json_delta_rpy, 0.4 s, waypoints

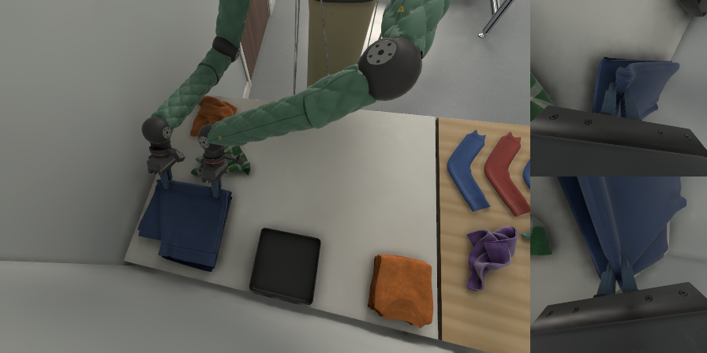R 800 -519 61, 62 0 -78, 78 0 62, 11. L 799 -325 60, 62 0 -79, 79 0 62, 10. Base. Camera 998 1 881, -32 -19 -93, -21 97 -13

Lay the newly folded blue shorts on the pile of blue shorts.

{"right": {"position": {"x": -1.4, "y": 0.2, "z": -1.9}, "rotation": {"roll": -0.1, "pitch": 0.4, "yaw": 0.0}, "grip": 0.19}, "left": {"position": {"x": -1.6, "y": 0.1, "z": -1.6}, "rotation": {"roll": -0.1, "pitch": 0.3, "yaw": 0.0}, "grip": 0.18}}
